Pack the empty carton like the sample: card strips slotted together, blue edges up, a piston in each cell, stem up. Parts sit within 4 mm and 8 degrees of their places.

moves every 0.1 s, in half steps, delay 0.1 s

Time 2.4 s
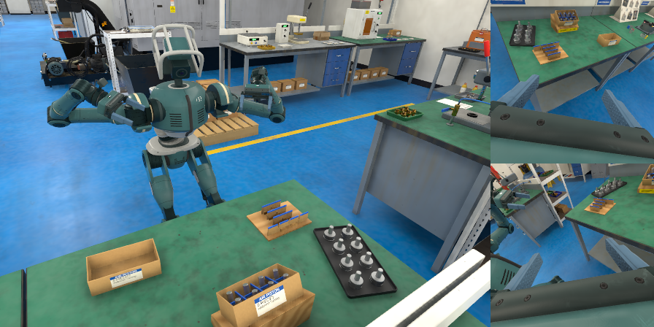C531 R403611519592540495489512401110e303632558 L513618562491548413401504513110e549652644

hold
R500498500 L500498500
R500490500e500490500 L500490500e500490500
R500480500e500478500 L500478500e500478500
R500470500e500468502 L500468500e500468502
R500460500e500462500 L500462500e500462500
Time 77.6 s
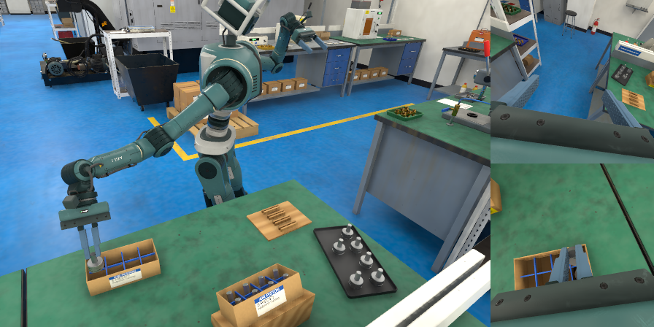C531 R412655384527579445410500456013e430620481 L585563613563548438428504430110e543596691

R496532496
R498530494
R500532498
R500536500
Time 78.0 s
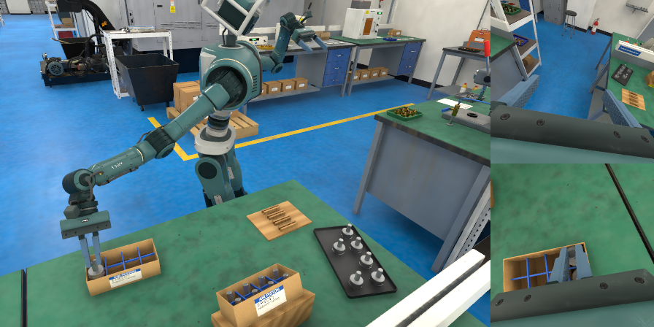C531 R411662383527579445410500456013e432621480 L585563613563548438428504430110e543596691

R500536502
R500534500
R500524500
R500512500
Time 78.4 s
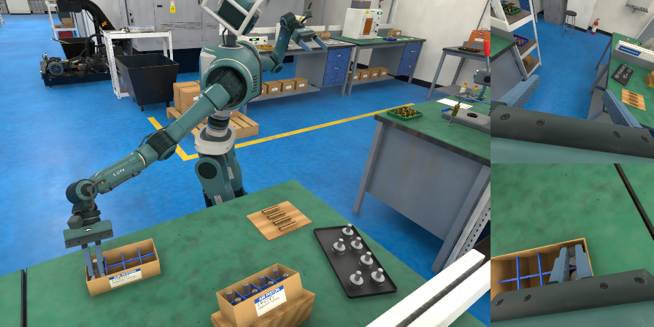C531 R411670383527579445410500456013e433622479 L585563613563548438428504430110e543596691

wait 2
R500500500
hold
R500500500500500500514
R500500500500500500505
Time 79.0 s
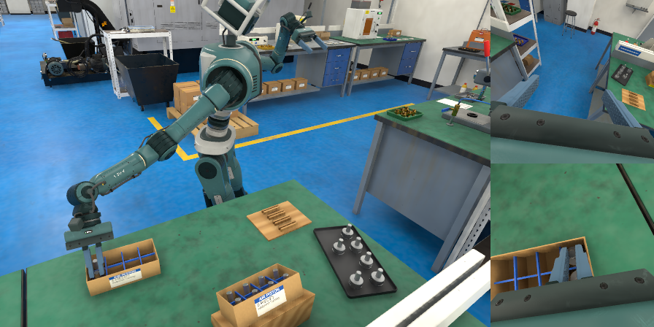C531 R411671383527579445410500456013e434622479 L585563613563548438428504430110e543596691

hold
hold
R500496500
R500478500e498500502
R506460502500498500512e494500506
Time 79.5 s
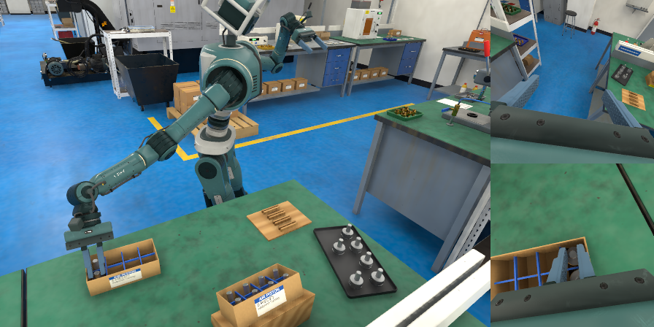C531 R411671383527579445410500456018e434622479 L585563613563548438428504430110e543596691

R533450508500492500500e495510520
R563452516500488500500e498522530
R588472523500486500500e508534534
R602492524500486500500e516540533
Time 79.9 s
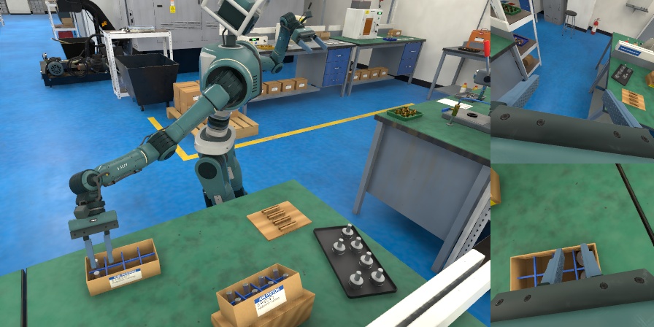C531 R418661385529579446413500451030e433625483 L585563613563548438428504430110e543596691

R608502525502486498500e520540529
R608504525502486498500e522536525
R606504525500486498500e523532521
R606504525500486500500e523528519
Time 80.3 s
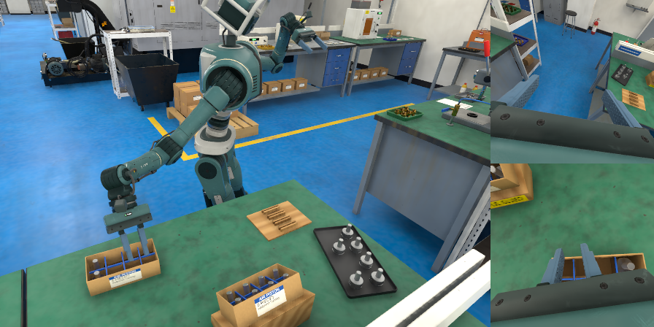C531 R441660390534579450418500443030e437633490 L585563613563548438428504430110e543596691

R604504526500486500500e523526515
R606502525500486498500e525524508
R604502526502486498500e524522506
R604500526502486500500e526518502
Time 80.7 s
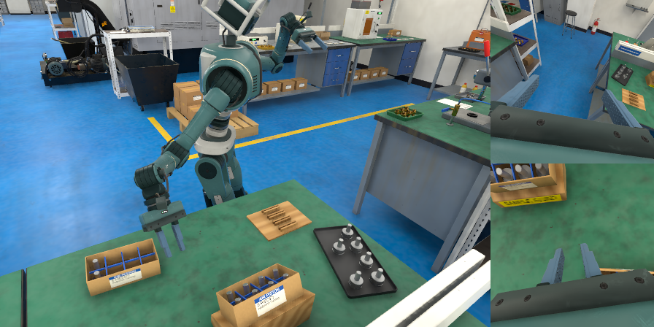C531 R464660396539579454424499435030e442639494 L585563613563548438428504430110e543597691

R604502526500486500500e526518500
R604502526500486500500e528516498
R604502526500486498500e528514494
R604502526500486498500e529512490
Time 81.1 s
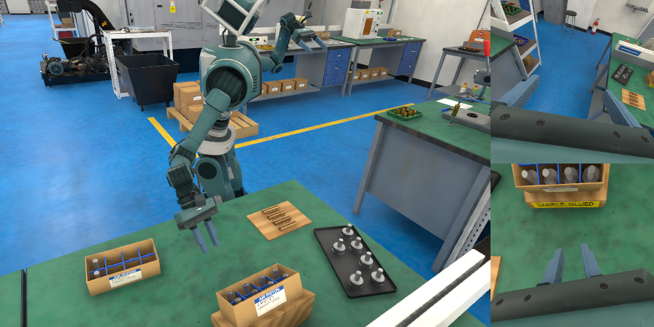C531 R484661401543580458431499428030e448643494 L585563613563548438428504430110e543596691

R602502526502486500500e531512486
R604500526502486500500e535512484
R604500526500486500500e537510482
R602502526500486500500e537508482
